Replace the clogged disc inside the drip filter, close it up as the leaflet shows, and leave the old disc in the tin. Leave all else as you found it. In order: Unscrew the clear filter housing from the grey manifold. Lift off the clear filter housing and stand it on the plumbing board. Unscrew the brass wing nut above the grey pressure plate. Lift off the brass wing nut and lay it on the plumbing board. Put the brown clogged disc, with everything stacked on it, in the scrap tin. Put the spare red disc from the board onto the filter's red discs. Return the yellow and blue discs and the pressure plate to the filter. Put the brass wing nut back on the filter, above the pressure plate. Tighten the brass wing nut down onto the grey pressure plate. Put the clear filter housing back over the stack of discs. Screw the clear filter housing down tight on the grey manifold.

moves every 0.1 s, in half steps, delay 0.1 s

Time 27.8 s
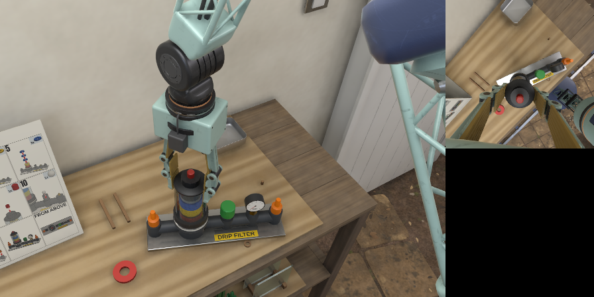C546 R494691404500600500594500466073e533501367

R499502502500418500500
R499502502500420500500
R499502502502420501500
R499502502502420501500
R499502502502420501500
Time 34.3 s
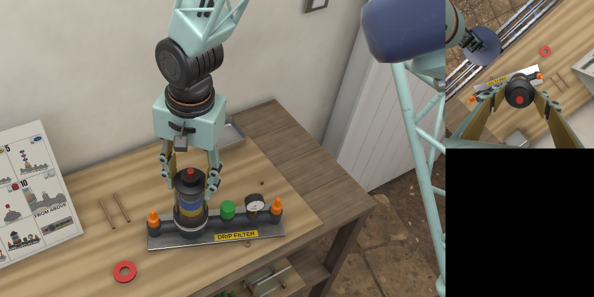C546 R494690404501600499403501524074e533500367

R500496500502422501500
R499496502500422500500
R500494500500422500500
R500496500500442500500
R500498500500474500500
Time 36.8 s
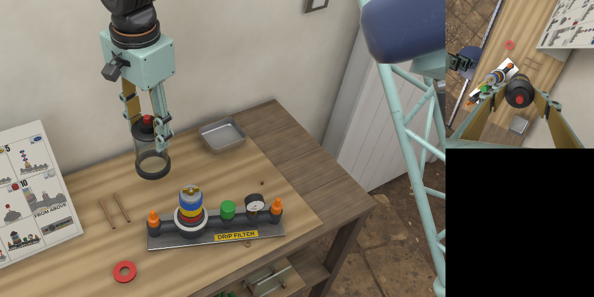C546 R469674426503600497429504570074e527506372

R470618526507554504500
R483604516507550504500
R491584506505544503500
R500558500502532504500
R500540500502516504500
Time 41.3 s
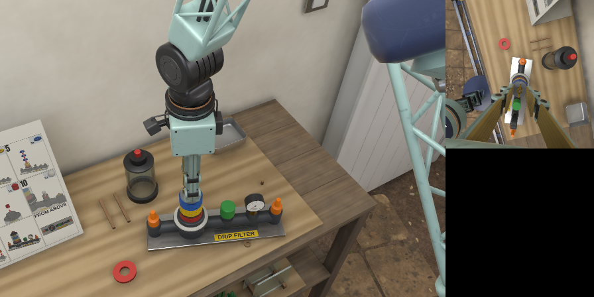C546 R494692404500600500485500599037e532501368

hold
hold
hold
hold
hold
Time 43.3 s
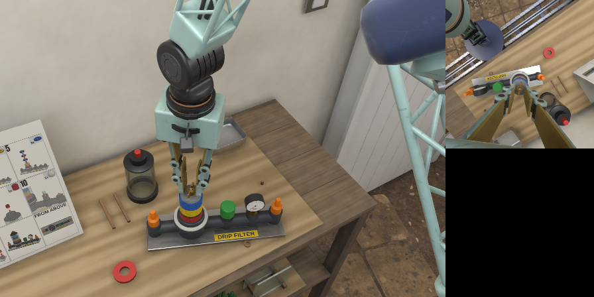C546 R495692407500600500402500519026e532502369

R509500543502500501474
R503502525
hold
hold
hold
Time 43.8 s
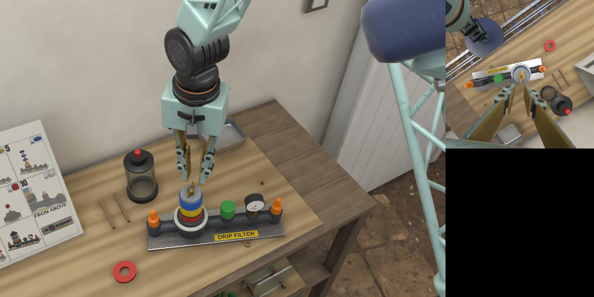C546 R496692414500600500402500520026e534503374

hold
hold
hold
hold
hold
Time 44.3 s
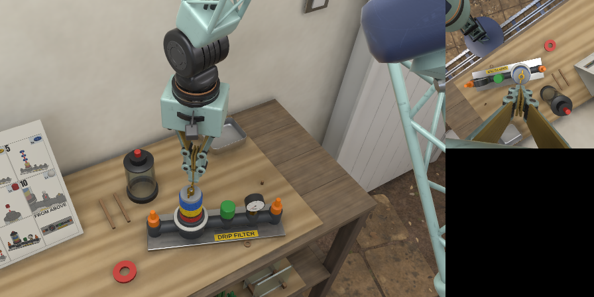C546 R496692414500600500402500520000e534503373

hold
R487500499500504500500
R473500495500510500500
R469500486498512499500
R474498474500512500500
R477498453500512500500
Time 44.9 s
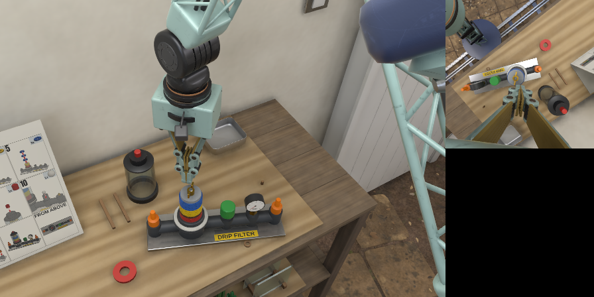C546 R492692413500600500403500525000e532504372

R479500435500512500500
R489500442499512502500
R504500460499512502500
R526500474499512502500
R541500479497514501500
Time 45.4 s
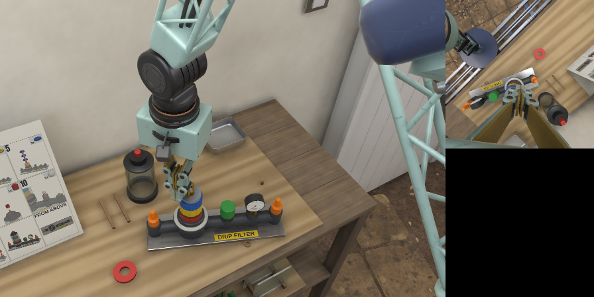C546 R488692399500600501407500536000e528502364

R546498486497514501500
R542500500497512501500
R535500531498512499500
R535500557499512497500
R524500557499512497500
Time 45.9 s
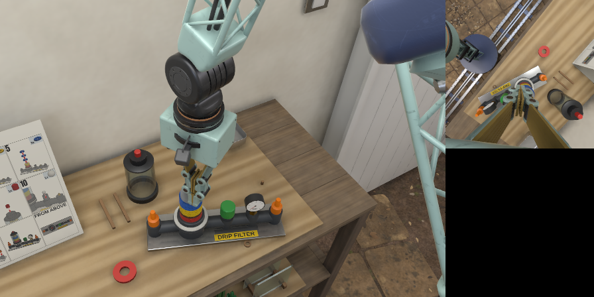C546 R498691399499600501412499547000e534499365

R505500541499512497500
R478500531501514498500
R461500533503514499500
R457500525503512499500
R461500506503512499500
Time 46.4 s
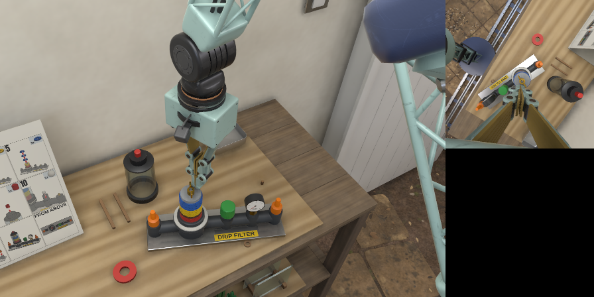C546 R498691410500600499418500558000e535502372

R460500478502512501500
R454500453502512501500
R466500449502512501500
R488500458501512503500
R515498464498512503500
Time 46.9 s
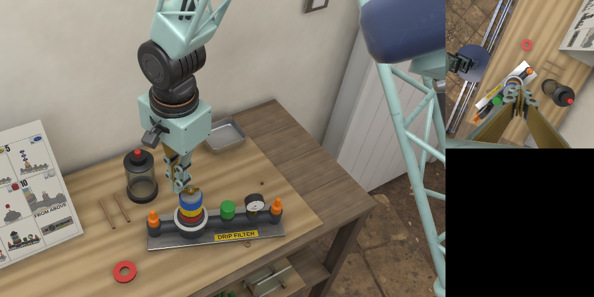C546 R487691404501600501425500567000e528503367

R532500463496512502500
R538500469497514501500
R539498486498514499500
R545498514498512499500
R553500540498512499500
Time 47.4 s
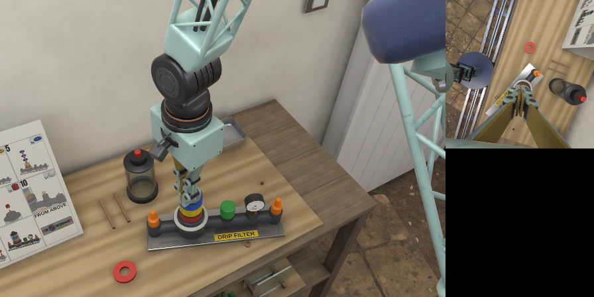C546 R494691396500600501434499575000e532499363

R544500543498512499500
R521500534498512499500
R505500519501508498500
hold
hold
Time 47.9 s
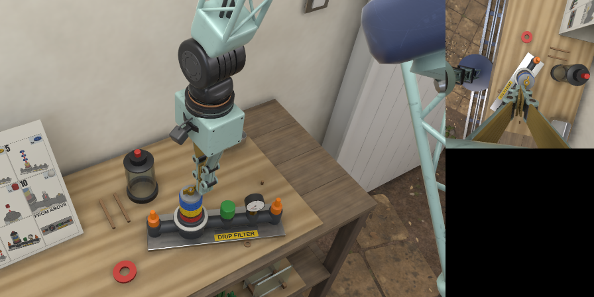C546 R502691405499600499442500582000e538499369

hold
R487500520501506498500
R474500538501510498500
R467500538500512500500
R465500518500514500500
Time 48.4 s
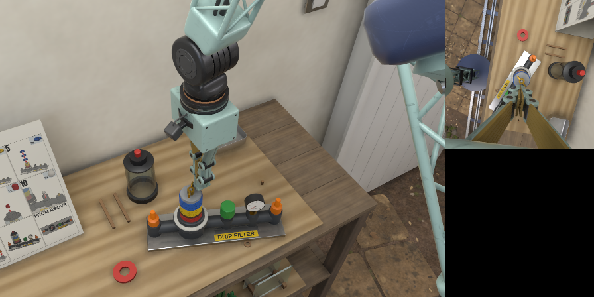C546 R500691409500600500445500584000e536501371

R452500490502514501500
R441502471502512501500
R451500465502512501500
R476498466501512503500
R502498462499512502500
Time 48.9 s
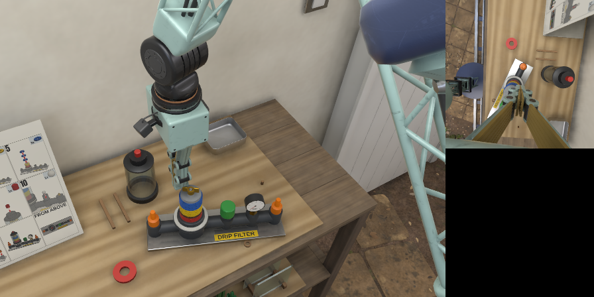C546 R487691406501600501456500590000e529503368

R518500452499512502500
R525500459499512502500
R532498475497512501500
R549498500497514501500
R565500517496514500500
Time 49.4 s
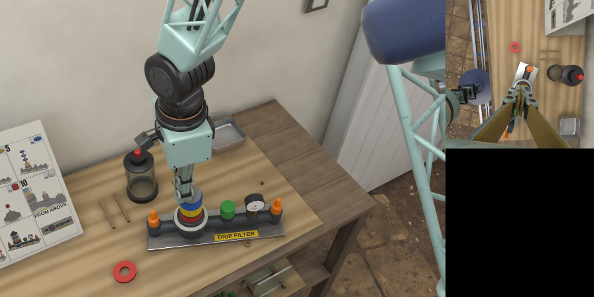C546 R491691397500600501466499594000e531500363

R555500525498512499500
R529500529498512499500
R505500538499512497500
R493500550501512498500
R484502544501512498500
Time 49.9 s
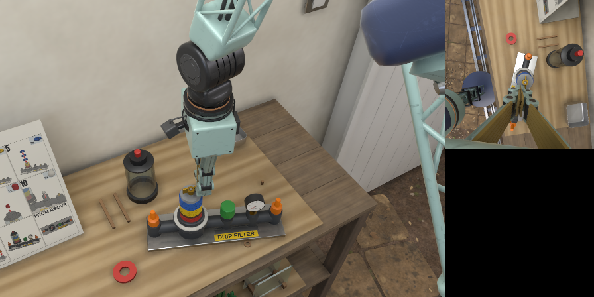C546 R502691404499600499478500597000e537499368

R475500529501514498500
R452500510503514499500
R433500494503512499500
R441500485503512499500
R466500479502512501500
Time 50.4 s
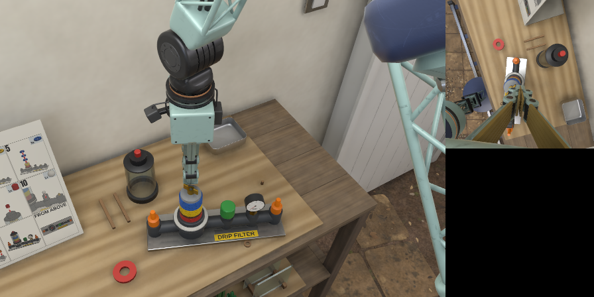C546 R492691410500600499490501599000e532503371

R488498462501512503500
R499500452501512503500
R508500453499512502500
R521500466499512502500
R545500483499512502500
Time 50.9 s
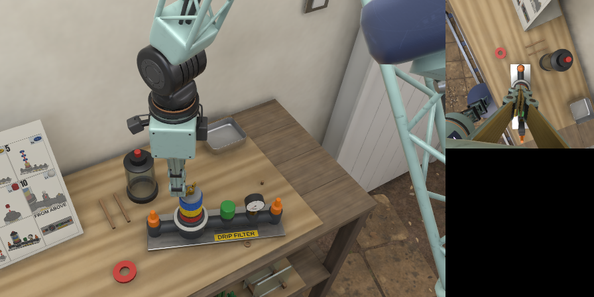C546 R488691400500600501501499600000e529501365

R567498490497512501500
R562498503496514500500
R537500516498514499500
R518502535499512497500
R511500547499512497500
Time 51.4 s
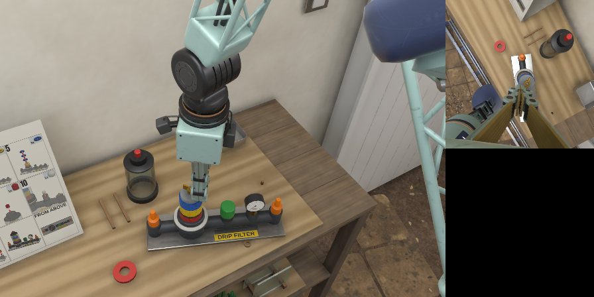C546 R500691399498600500513500599000e536498365

R503500549499512497500
R491500537501512498500
R475500522501514498500
R466496514501518498500
R474478508503540499500
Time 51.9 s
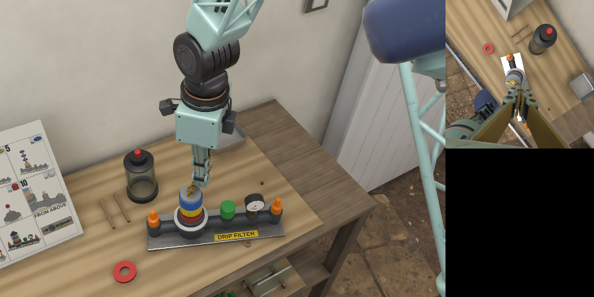C546 R500691409500600499525501597000e536501371

R489462498503566499500
R495466478502576501500
R488486462502572501536
R489498468500548500500
hold
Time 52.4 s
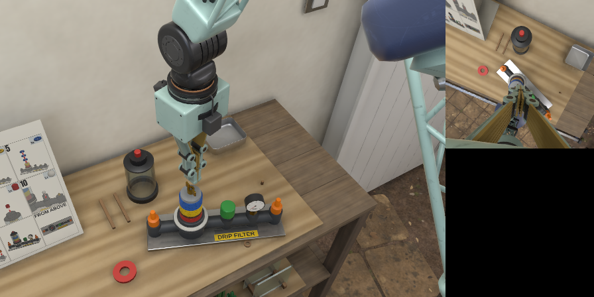C546 R495684406500600501572499569000e537497364

R500502500
R500500500497500501500
hold
hold
hold
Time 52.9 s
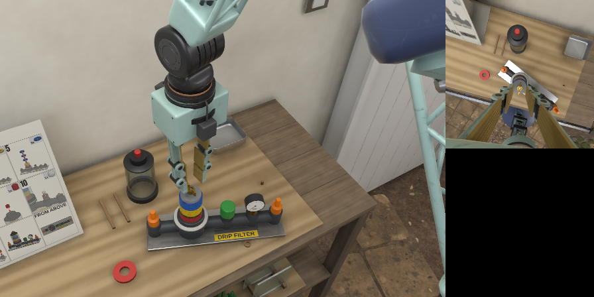C546 R494684404500600500578500563036e537497364

R501512498500506500500
R500524500500510500500
R498532499
R500528500500502500464
R501518498
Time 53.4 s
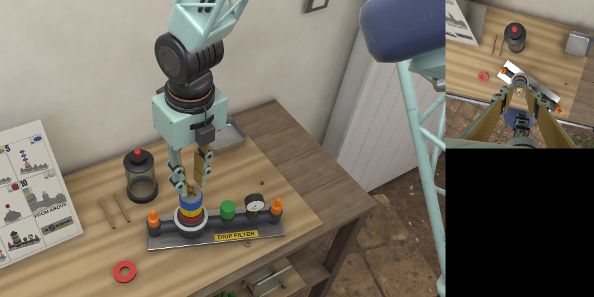C546 R494688404500600500581500559036e534500366

R500506500
hold
hold
hold
R500500500502494501500
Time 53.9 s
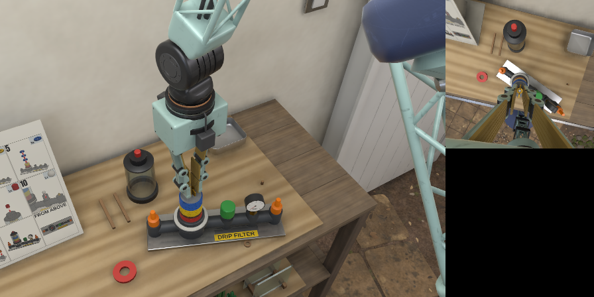C546 R494691404500600500581500559016e533501367

R500500500500466500500
R500498500500436500500
R500498500500422500500
R500498500500422500500
R500498500500420500500
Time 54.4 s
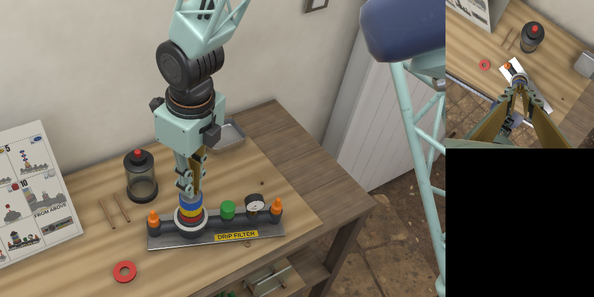C546 R495691404500600500551500586016e533501367

R500498500500420500500
R500498500500420500500
R500498500500420500500
R500500500500420500500
R500500500500420500500
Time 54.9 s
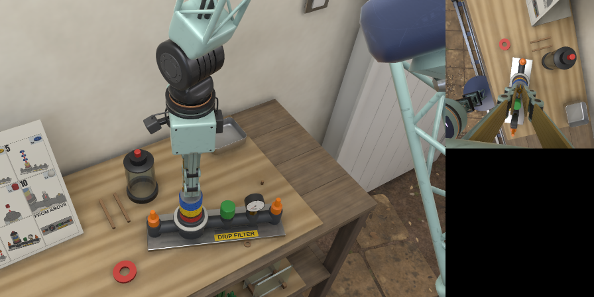C546 R495691404500600500478500597016e533501367

R499500502500420500500
R500500500500420500500
R500498500500422500500
R500498500500420500500
R500498500500420500500
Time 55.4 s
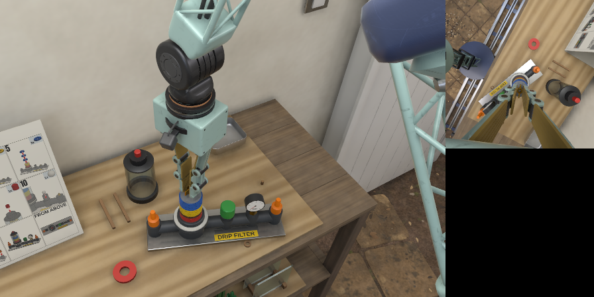C546 R494691404500600500417500555016e533501367

R500498500500420500500
R500496500500420500500
R500496500500438500500
R500500500500472500500
hold
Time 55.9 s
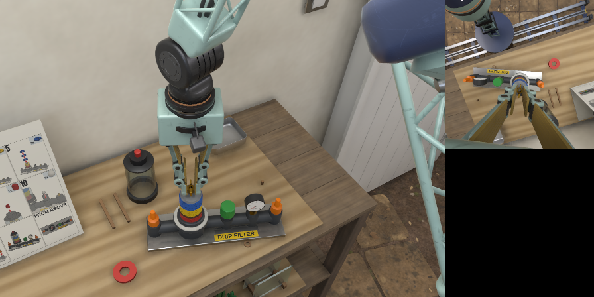C546 R494690404500600500401500487016e533500367

R500500500
hold
hold
R500486500
R502474501500502500500
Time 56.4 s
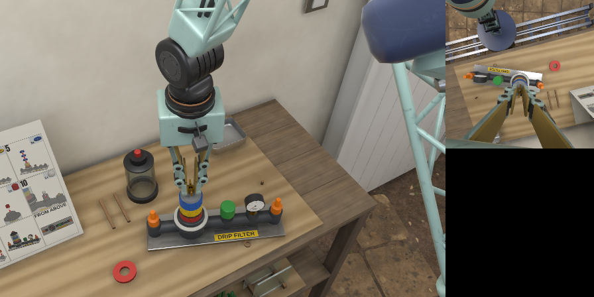C546 R494690404500600500401500485016e533500367

R506472509500518500500
R511482523500538500500
R523496542500554500500
R534510559500566500500
R537524565500572500500
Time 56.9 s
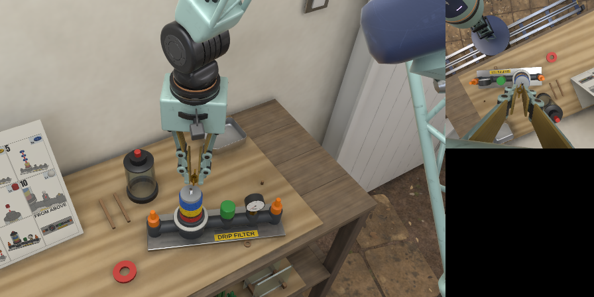C546 R497685409500600500401500510016e538498367

R537530562501576498500
R534536559504580498500
R533540558504584498500
R532544555504584498500
R531548552504586498500
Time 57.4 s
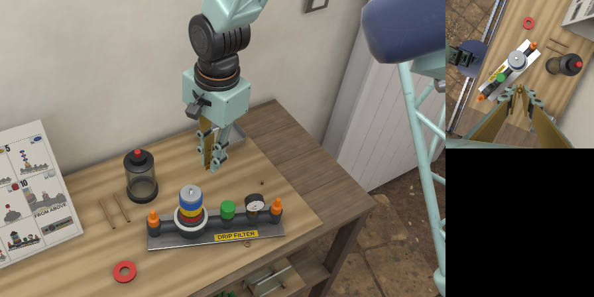C546 R507693425499600498434501575016e541505382

R529552548503586499500
R526556546503584499500
R523562540504582498500
R520568533504580498500
R517570527503576499500
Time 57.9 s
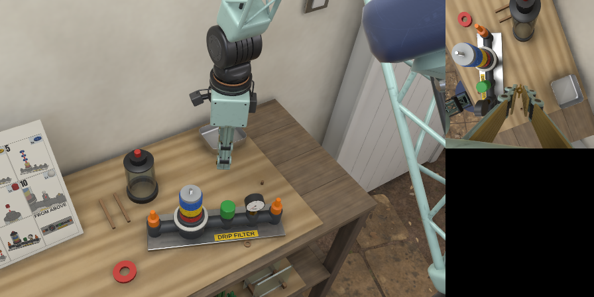C546 R514708438500600498508502600016e540515398

R512572522503572499500
R508570514503564499500
R503566507503554499500
R502550501504532500500
R500534500
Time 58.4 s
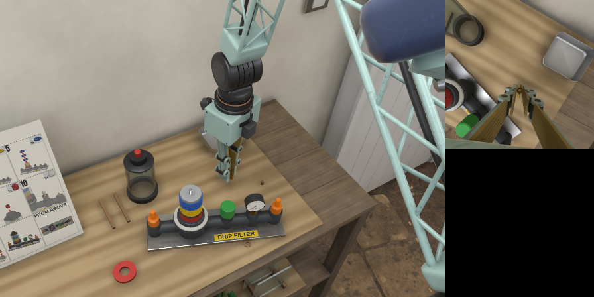C546 R517727443500600499566501575016e536530413

R499514497
R498504499500500500500
R500502500
hold
R500502500500500500520
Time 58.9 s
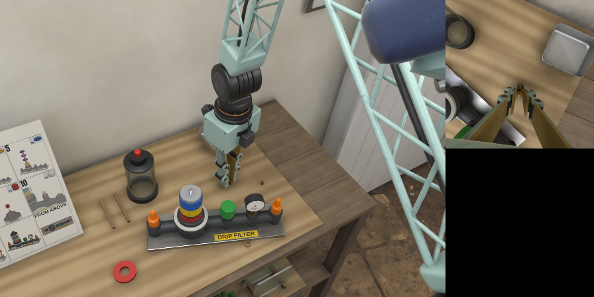C546 R517731443500600500570500572016e534533415

hold
hold
hold
R500496500500500500532
R500486500
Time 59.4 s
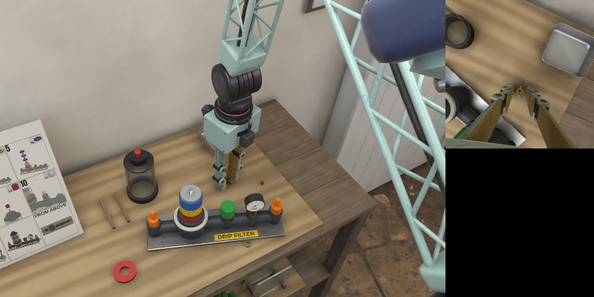C546 R517731443500600500570500572036e534533415

R500468500500502500500
R499438497500506500500
R495410492500510500500
R487390476498510499500
R477384460498510499500
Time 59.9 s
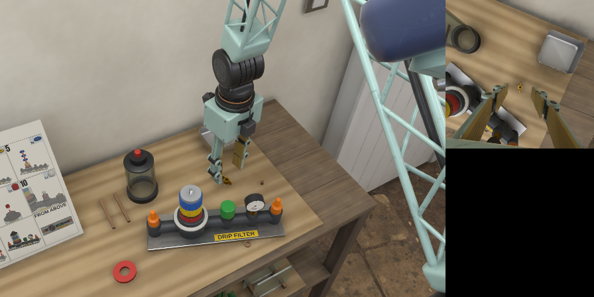C546 R517719443499600501573500569068e538523407

R466390441498512499500
R457402424498512499500
R447420411497510498500
R445434403496510500500
R444452407496512500500
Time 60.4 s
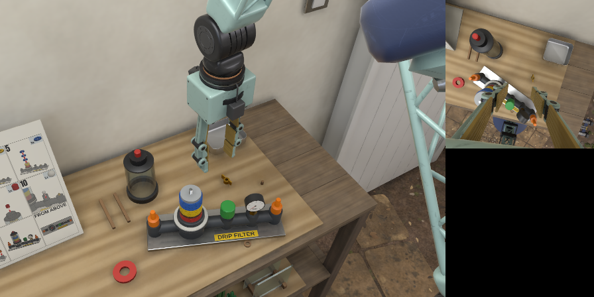C546 R507691426500600502579499561068e541503379

R450466413496512500500
R459486430494510501500
R470500449494508501500
R483514473494506501500
R493520489
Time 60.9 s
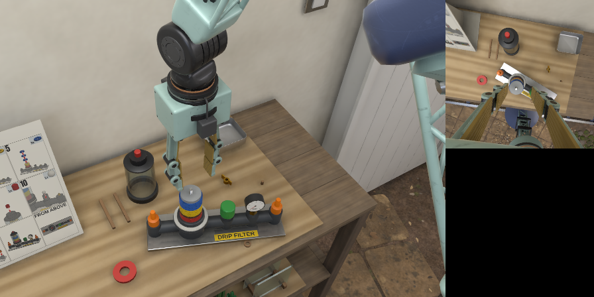C546 R495683405501600502585498552068e538497363

R499516497
hold
hold
hold
R500510500
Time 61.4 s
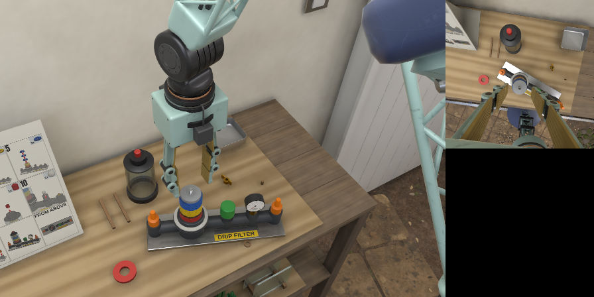C546 R494686404500600500586499551068e536498364

R500524500
R499546502
R500562500
R500570500
R500570500
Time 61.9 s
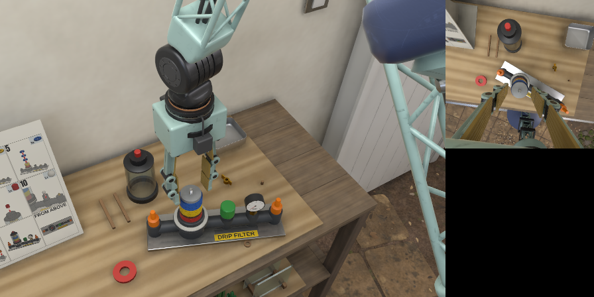C546 R494695404501600500586500551068e530503370

R500556500
R500538500
R500518500
hold
hold
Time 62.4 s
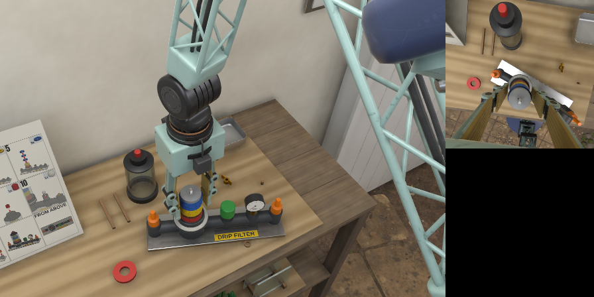C546 R494708404501600500586500551068e522512378

R501498498502500501460
R500500500500500500460
R500500500500500500460
R500500500500500500460
R500500500500500500460
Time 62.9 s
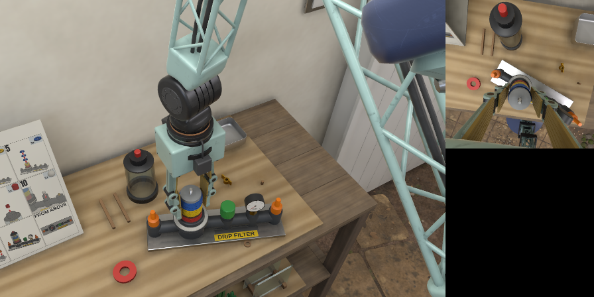C546 R494708404500600500586500551055e522512378

R500500500500500500490
R500500500500500500490
R500500500500500500490
hold
hold
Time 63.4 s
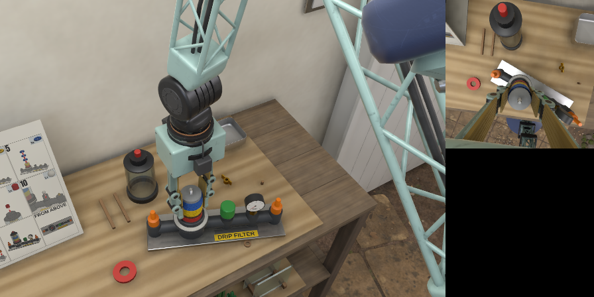C546 R494708404500600500586500551052e522512378

hold
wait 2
R500488500
R500474500
R501450498
R500432500
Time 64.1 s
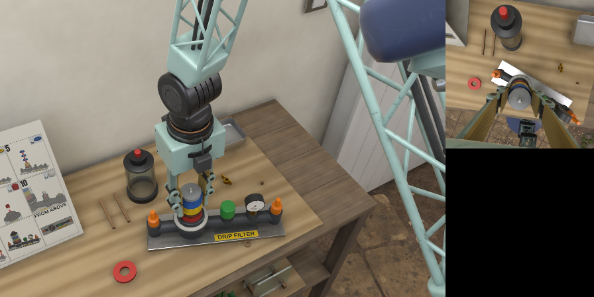C546 R494705404500600500586500551052e523510376

R500424500
R499428502
R500442500
R501458506
R504480524
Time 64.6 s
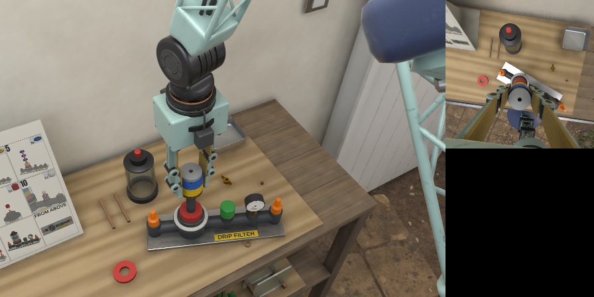C546 R494687404500600500586500551052e535499365

R510496544
R516508573
R522516594
R528524611
R531530622
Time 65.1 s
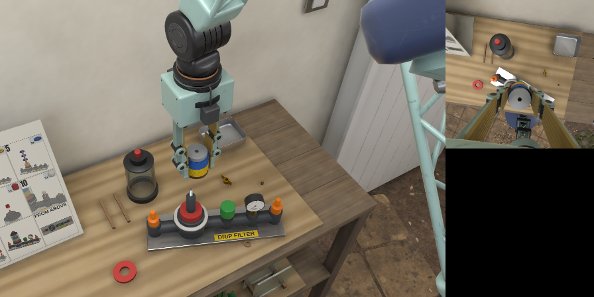C546 R498686419500600498586501551052e538501374

R532536628
R532538628
R530544627
R530546624
R530552619
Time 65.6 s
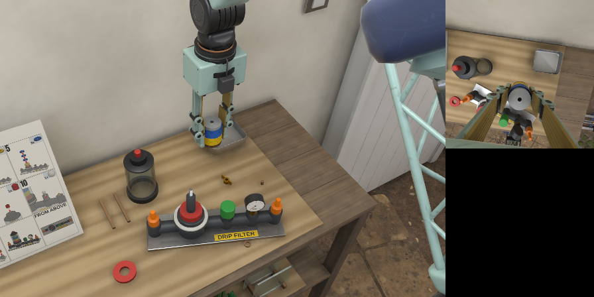C546 R506696452500600497586502551052e541514397

R529554614
R524558602
R520558585
R514556561
R509552539
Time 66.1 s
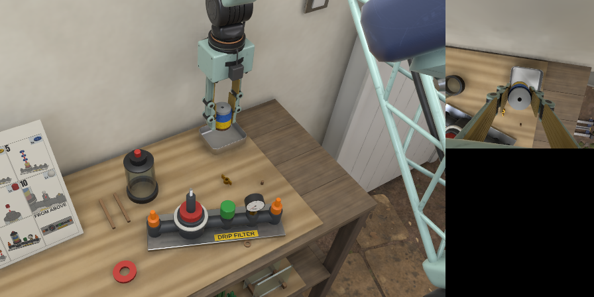C546 R513711480500600497586501551052e543532419

R503542518
R499528506
R498514499
hold
hold
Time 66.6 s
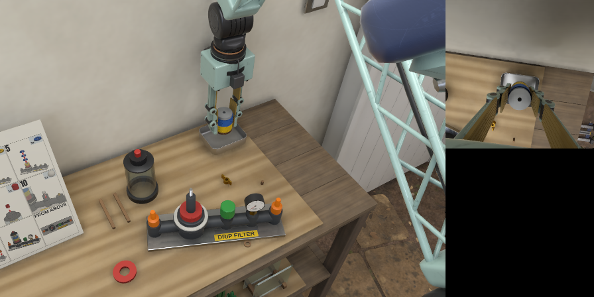C546 R514720486500600500586500551052e542539425

hold
hold
R500506496
R502514492
R502528492
